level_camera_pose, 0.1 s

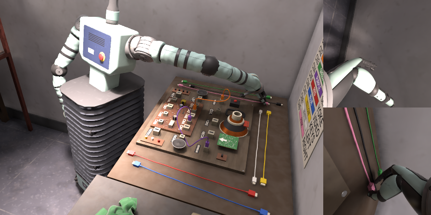R 609 796 1256, 56 80 -22, 37 -1 93, 13, tips 13 22 105, 13 57 106, 5 37 62. L -458 1024 1575, 64 -34 69, 26 -74 -62, 81, tips 13 10 103, 18 -89 104, 3 -90 105. Base. Camera 1613, 2 56 82, 100 -4 0
R652699564556580478537499593013t500500500i500500500m500500500 L385756644564466569526426438081t500500500i500500500m500500500 B500500500

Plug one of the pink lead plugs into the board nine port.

R652701564556580478537499593012
